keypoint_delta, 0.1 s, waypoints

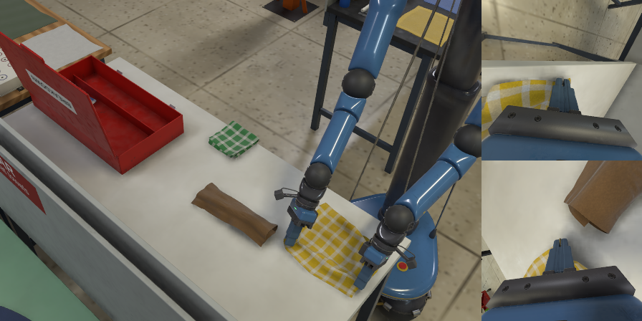R 181 1278 892, -32 84 -44, -22 38 90, 2. L 374 1276 748, -37 84 -40, -57 -54 -62, 3. Base. Camera 1305, 2 72 69, 100 -3 0

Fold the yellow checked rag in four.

R497504496500497496498501504 L498504499496496496501501501 B500500500
